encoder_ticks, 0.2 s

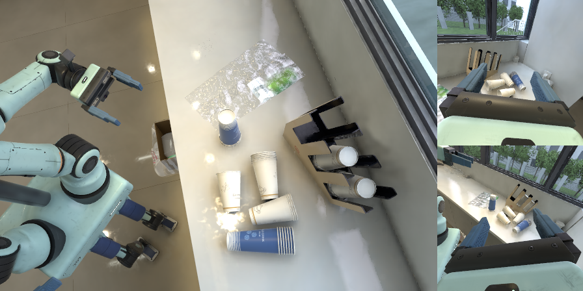R joints -8 -17 -12 128 65 69 38, 267 -70 396, 23 96 -16, 89 -14 43, 94. L joints 92 -45 -21 143 75 101 58, 115 350 421, 99 8 -10, 7 -100 -5, 94. Torso joints 320. Camera 545 213 1009, -27 25 -93, 84 53 -10
1957,1859,1906,3510,2783,2831,2482,94,3098,1541,1810,3673,2903,3197,2706,94,320

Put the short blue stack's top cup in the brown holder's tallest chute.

1957,1860,1907,3509,2783,2830,2483,94,3087,1595,1866,3653,2916,3145,2676,79,320
